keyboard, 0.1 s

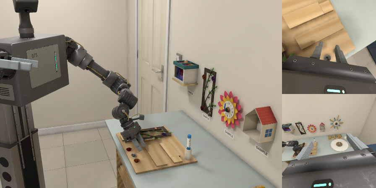R -309 165 719, 96 19 21, 24 -15 -96, 110. L 5 695 1178, 52 83 -21, -37 0 -93, 40. Base. Camera 770, 0 33 94, 100 0 0

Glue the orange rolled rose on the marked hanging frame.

L> a7 f4 s12
